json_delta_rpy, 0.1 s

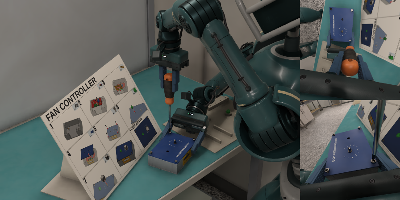R 333 -33 880, 22 89 -39, 97 -24 0, 100. L 371 -70 1065, -1 2 -100, 92 -39 -2, 33. Base. Camera 42 1240 1783, 25 -83 -49, -96 -28 -2

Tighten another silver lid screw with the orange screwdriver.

{"right": {"grip": 0.82}, "left": {"grip": 0.00}}
